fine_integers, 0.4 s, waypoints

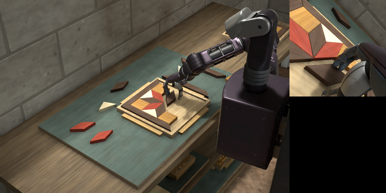R 437 -333 882, -2 1 -100, 98 -19 -2, 46, tips 13 10 105, 20 67 105, 5 69 105, -9 36 48, -19 35 44. Base. Camera -150 959 1924, 39 -70 -60, -88 -48 -1
43745,-33318,88206,-24062,-19903,169,4584,1318,996,10454,2006,6739,10500,543,6941,10545,-884,3584,4793,-1861,3484,4381,0,0,0

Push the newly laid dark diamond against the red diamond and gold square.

39595,-32145,87388,-23603,-19702,871,4458,1317,1100,10454,1991,6758,10486,544,6798,10540,-779,3228,5302,-1825,3293,4699,10,9,-4
